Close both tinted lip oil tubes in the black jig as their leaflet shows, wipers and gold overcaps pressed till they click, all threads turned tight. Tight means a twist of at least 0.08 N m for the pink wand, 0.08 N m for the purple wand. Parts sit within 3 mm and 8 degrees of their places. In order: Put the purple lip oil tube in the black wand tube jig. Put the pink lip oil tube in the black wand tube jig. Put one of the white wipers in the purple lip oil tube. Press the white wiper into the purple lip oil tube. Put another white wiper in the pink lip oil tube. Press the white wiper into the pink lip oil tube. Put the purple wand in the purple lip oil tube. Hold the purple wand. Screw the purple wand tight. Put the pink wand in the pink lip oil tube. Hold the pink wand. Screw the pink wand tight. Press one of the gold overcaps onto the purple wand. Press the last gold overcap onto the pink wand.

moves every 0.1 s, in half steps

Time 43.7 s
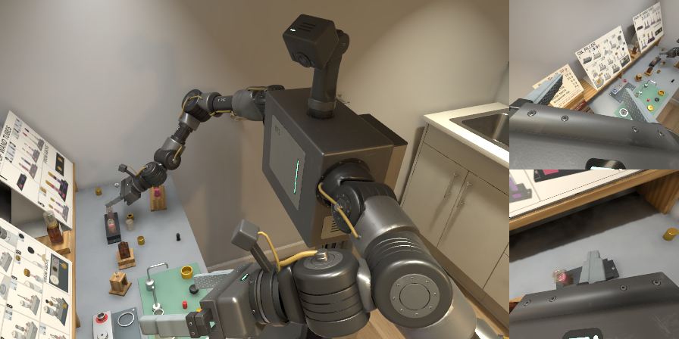C533 R365723522417552479475500597000e449644578 L475606330412542523539536585110e579619302

R503518500
R502522501
R502524501
hold
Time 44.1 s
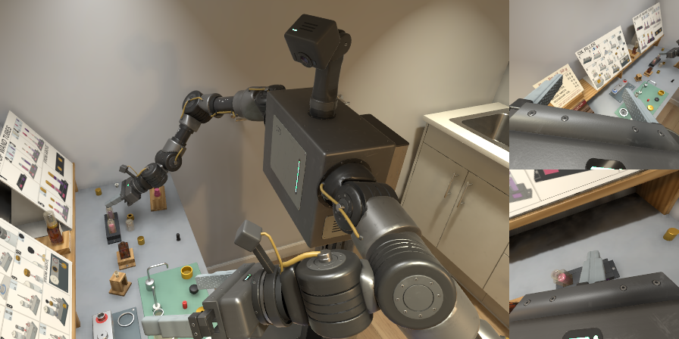C533 R365723522416550479475500597000e449645577 L475606330412542523539536585110e579619302

hold
R499496507502506494536
R497472519501514493500
R488468548501526496500
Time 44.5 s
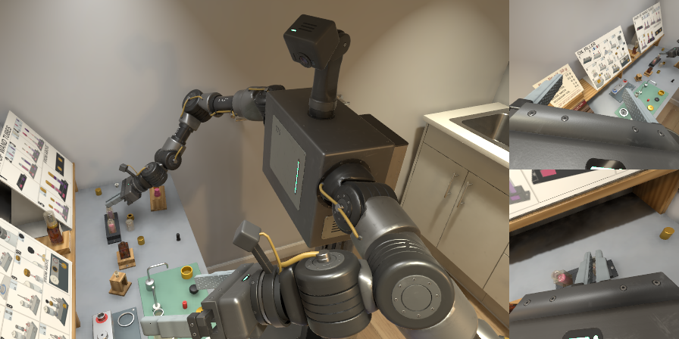C533 R365721523416552482479500598015e450643578 L474607330412542523539536585110e579619302

R484478574500534497500
R484492592500538500500
R483496596500538500500e503492508
R482500595500540500500
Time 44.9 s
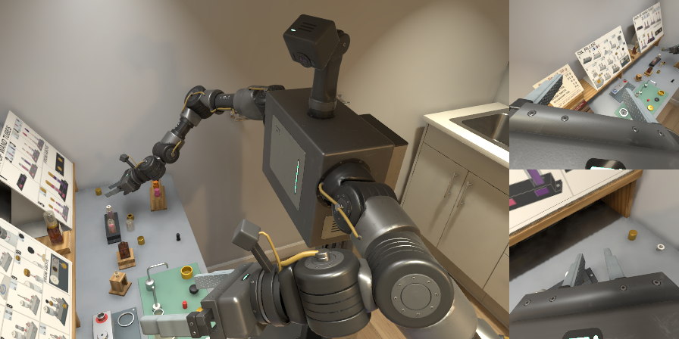C533 R362719540415552503504500600036e451641581 L475606330412542523539536585110e579619302

R480500597500540500500
R483502593501540498500
R485504595501540498500
R487512589500538500500
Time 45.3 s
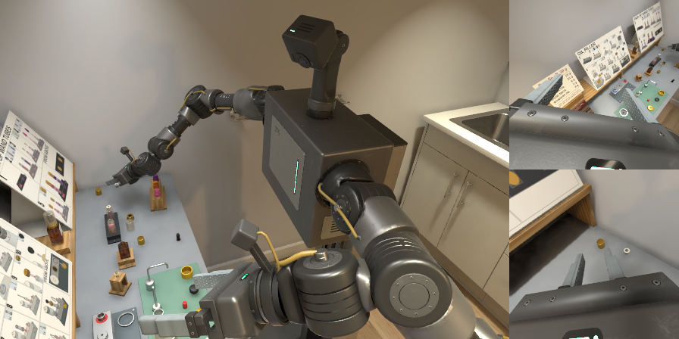C533 R359719557418553523528500596036e452642581 L474606330412542523539536585110e579619302

R488524587500538500500
R490536576500536500500
R490540560501532498500
R495536543501524498500
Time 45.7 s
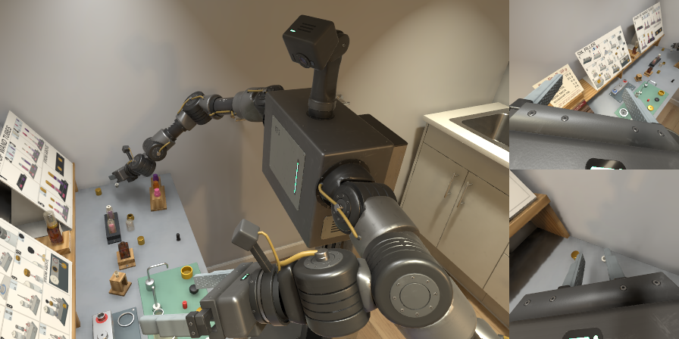C533 R356725575428553545553500585036e450647577 L474606330412542523539536585110e579619302

R497526529500518500500
R500514516
R500504506
hold
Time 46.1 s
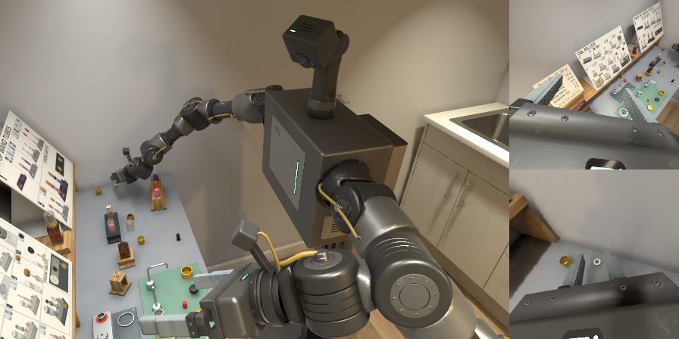C533 R356729579432553551560500580036e449650573 L474606330412542523539536585110e579619302

hold
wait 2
R492518503
R485536508
R487546510
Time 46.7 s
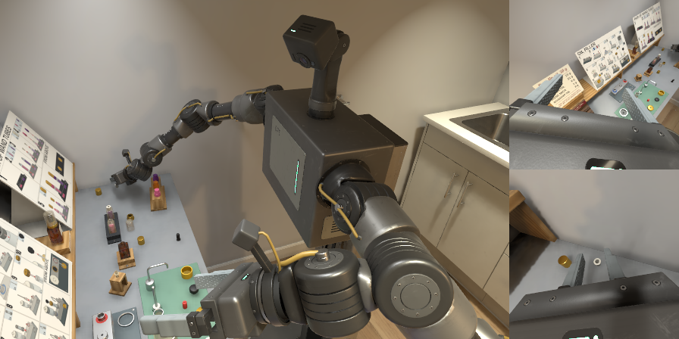C533 R355731579432553550560500580036e448653571 L475606330412542523539536585110e579619302

R491544508
R493534505
R496524505
R499512502
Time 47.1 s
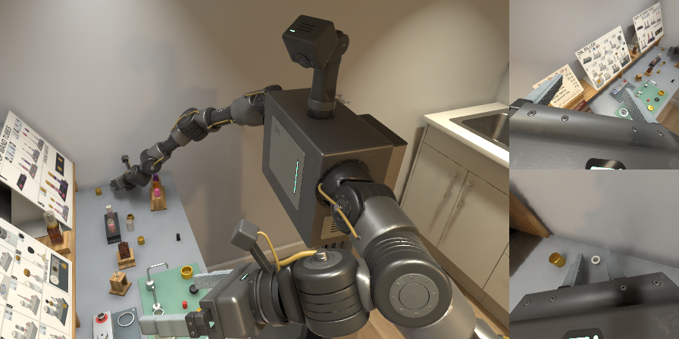C533 R353739580432553550560500580036e446658565 L474606330412542523539536585110e579619302

hold
hold
R500500500500500500464
hold
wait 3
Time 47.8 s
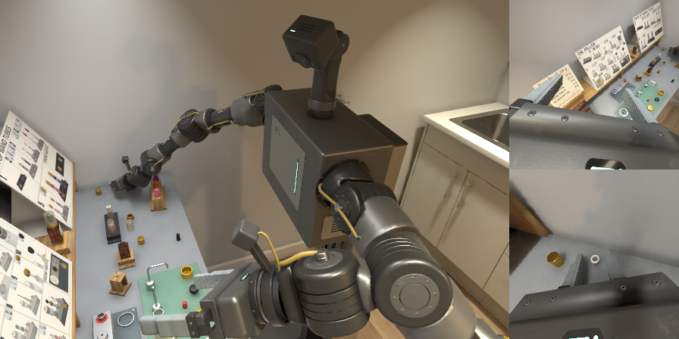C533 R353740581432553550560500580036e446659564 L474606330412542523539536585110e579619302

hold
hold
hold
hold
hold
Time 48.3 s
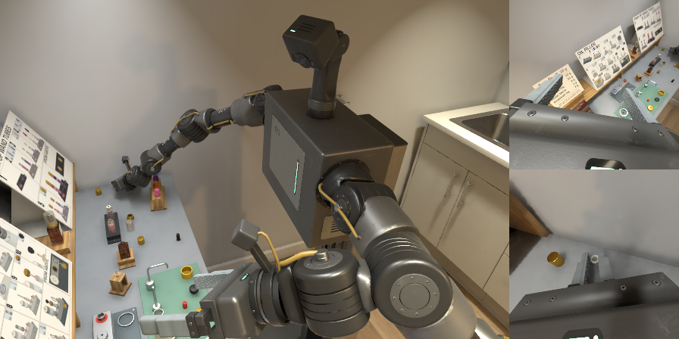C533 R353740581432553550560500580015e446659564 L474606330412542523539536585110e579619302

R502472494500498500500
R503444484500494500500
R506414468500484500500e509430563
R510406451500474500500
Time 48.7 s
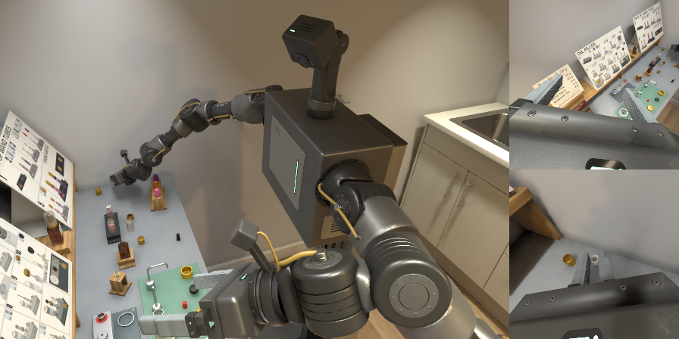C533 R353728576428553546554500584015e448651571 L474606330412542523539536585110e579619302

R517414431500470500500
R521432410500468500500
R526460393500468500500
R528482387500470500500
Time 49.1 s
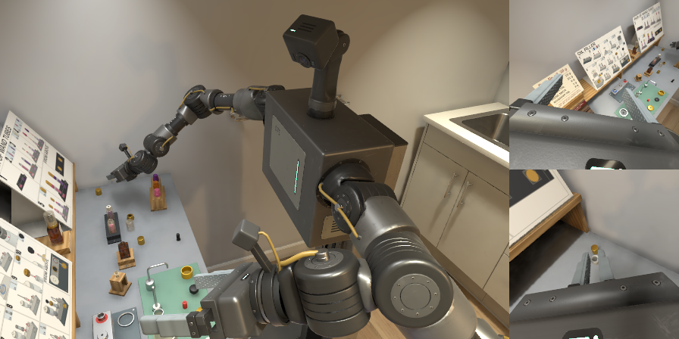C533 R358716558420553529534500594015e451641580 L475606330412542523539536585110e579619302

R531498381500470500500
R531500381500468500500
R531500381500468500500e484502481
R532500380499468502500e481500479
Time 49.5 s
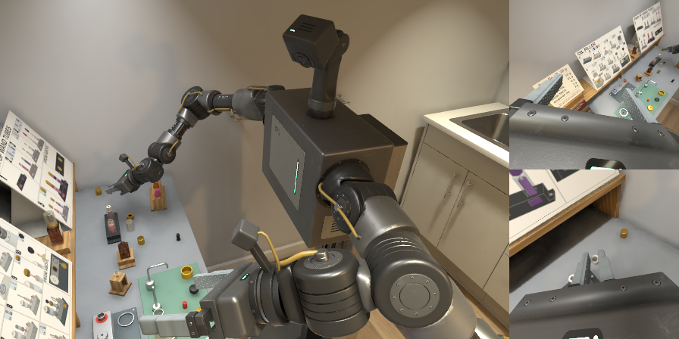C533 R363716537416553514517500599015e449641578 L474606330412542523539536585110e579619302

R532502380499470502500
R532506383500470500500
R529508393500472500500
R527510407500474500500
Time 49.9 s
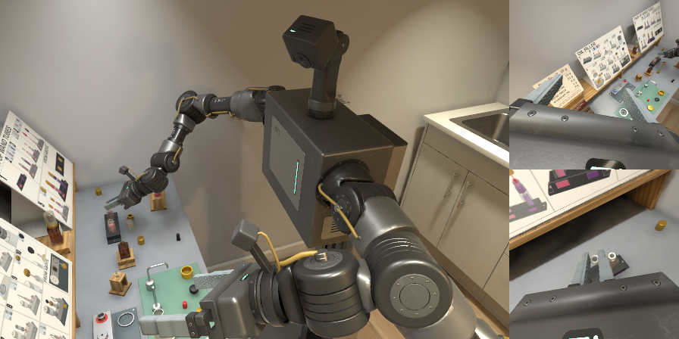C533 R370717512415552495494500600015e445643572 L474606330412542523539536585110e579619302

R520514433500482500500
R514514456498490499500
R505510478
R501504493500498500500
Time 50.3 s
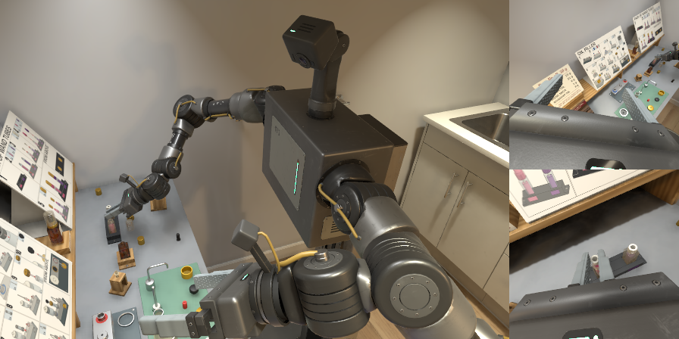C533 R373720503416553489487500599015e443646568 L474606330412542523539536585110e579619302

hold
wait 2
R500502500
R502506501
R503510500
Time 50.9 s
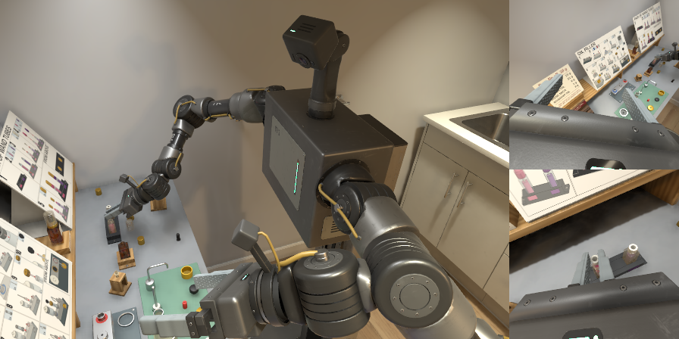C533 R373720504416553489487500599015e443646568 L474606330412542523539536585110e579619302

R502512501
R500512500
R500512500
R500514500
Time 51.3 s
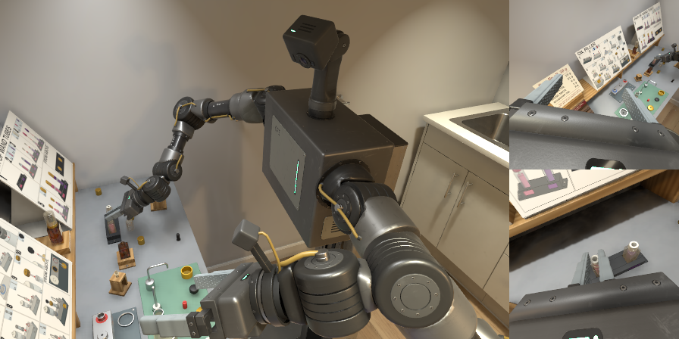C533 R373722504416553489487500599015e443648567 L475606330412542523539536585110e579619302

R500506500
hold
hold
hold
